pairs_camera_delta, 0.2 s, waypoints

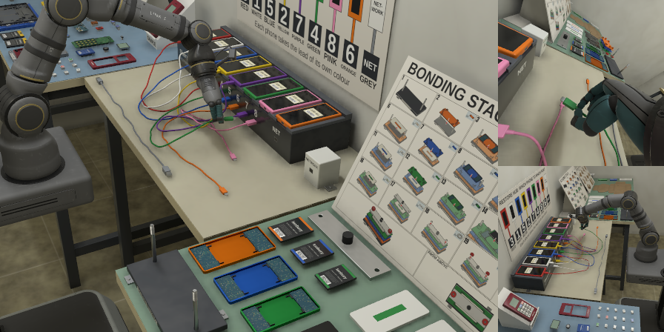R -68 -110 1518, 21 81 55, 8 55 -83, 0, tips 15 32 91, 16 45 92, 5 37 57. Base. Camera 802, 2 -84 -54

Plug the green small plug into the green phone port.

position x=+4 y=-36 z=+42 rotation rx=+0.0 ry=-12.9 rz=-9.0 grip=+1 thumb thumb_x=+0 thumb_y=+4 thumb_z=-2 index index_x=+1 index_y=-5 index_z=-3 middle middle_x=+0 middle_y=+0 middle_z=+0 | base forward=+0 left=+0 turn_left=+0.0
